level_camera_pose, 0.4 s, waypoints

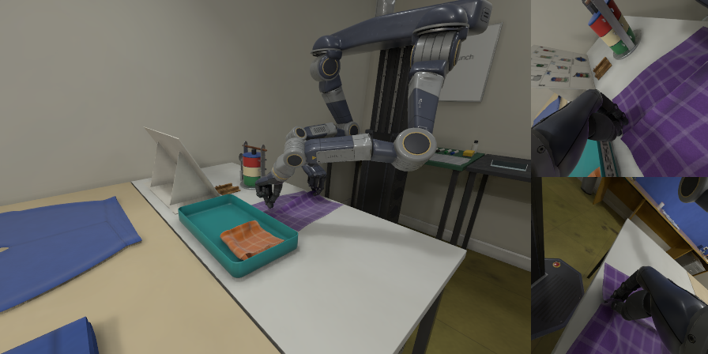R 203 363 903, 0 100 0, 58 0 -81, 0, tips 15 38 125, 24 47 125, 6 48 126, -10 43 56, -22 41 51. L 17 363 784, -7 100 -5, 58 0 -81, 0, tips 15 -51 120, 23 -47 124, 4 -34 117, -10 -43 56, -22 -42 51. Base. Camera 399, 0 32 95, 100 0 0
R551591476500600500558500419000t500500500i500500500m500500500r500500500l500500500 L504591446493600495558500419000t500500500i500500500m500500500r500500500l500500500 B500500500

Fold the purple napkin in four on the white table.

R551589476500600500558500419000t507546472i492478488m496478485l501499500 L504589446t504486493i498510495m500493500r500499498l500499498
